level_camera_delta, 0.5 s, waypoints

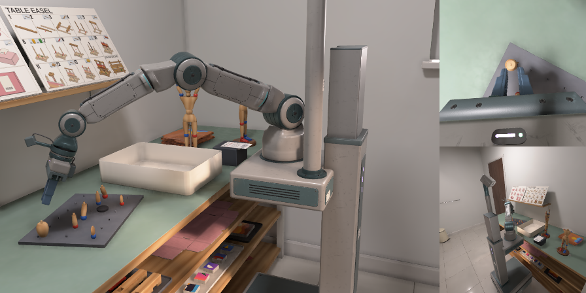R -496 446 1098, -38 91 -18, -42 0 91, 18. Base. Camera 564, -1 27 96, 100 3 0

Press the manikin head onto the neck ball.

R485540485499500501500 B500500500
